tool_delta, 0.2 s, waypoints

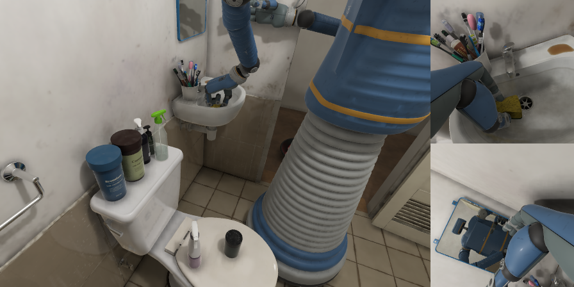R 143 81 1242, -89 -11 -45, -46 8 88, 154, tips 26 -17 196, 37 167 199, 7 168 200, -22 168 194. L 44 557 1106, 2 98 18, 99 1 -14, 16, tips 27 -47 197, 28 -107 199, 11 -69 110, -18 -65 98. Camera 1330, 4 59 81, 100 -6 0

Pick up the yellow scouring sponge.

R500500500500500500500 L514505452499499500484t500492498i501508498m500500495r500499496
